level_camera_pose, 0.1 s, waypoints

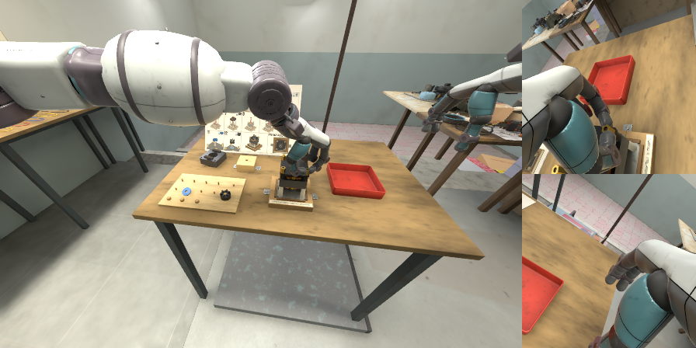R 489 199 426, 0 100 -1, 13 1 99, 90, tips 22 3 153, 34 113 155, 9 113 154. L 126 300 392, 0 100 0, -89 0 -45, 0, tips 25 -44 133, 29 -70 136, 9 -55 79. Base. Head 4 38. Camera 419, 0 61 79, 100 0 0
R622550357500600499513501599090t500500500i500500500m500500500 L531575348500600500411500455000t500500500i500500500m500500500 B500500500 E500500

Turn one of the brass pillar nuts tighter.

R622550356500600500513500599090 L532575348500600499411499454000t501485491i502517491 E498500
